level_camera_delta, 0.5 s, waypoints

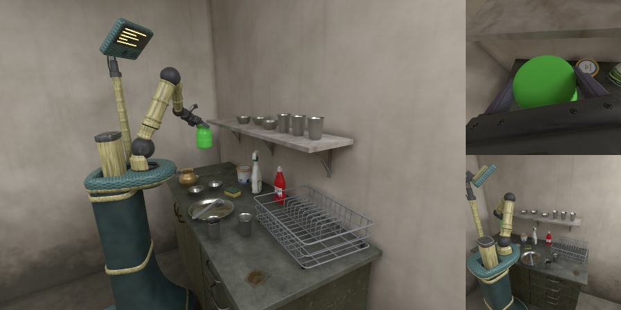R -218 233 1669, 60 56 57, 69 1 -73, 95. Camera 658, -1 26 96, 100 6 0

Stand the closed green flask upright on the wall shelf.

R503330499500513499490
